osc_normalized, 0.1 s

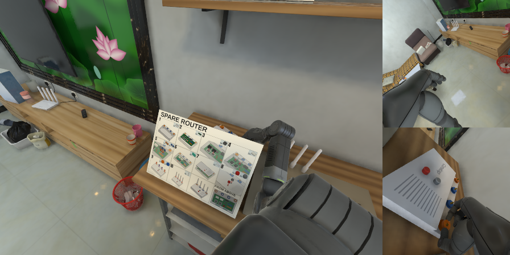R 290 -648 35, -1 -17 -99, 100 -7 0, 8, tips 18 30 106, 18 62 108, 6 44 66, -10 42 58, -21 41 53. L 295 418 425, 0 0 -100, -98 -17 0, 96, tips 15 12 123, 21 -106 124, 4 -106 125, -13 -107 122, -28 -104 102. Base. Head -39 40. Camera 66 -54 639, 58 -48 -66, -63 -77 1

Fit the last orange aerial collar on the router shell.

[0.001, -0.002, -0.014, 0.000, 0.000, 0.000, 0.89, 0.000, 0.000, 0.000, 0.000, 0.000, 0.000, 0.000, 0.000, 0.000, 0.000, 0.000, 0.000, 0.000, 0.000, 0.000, 0.000, 0.000, 0.000, 0.000, 0.000, 0.000, -1.00, 0.000, 0.000, 0.000, 0.000, 0.000, 0.000, 0.000, 0.000, 0.000, 0.000, 0.000, 0.000, 0.000, 0.000, 0.000, 0.000, 0.000, 0.000, 0.000, 0.000]
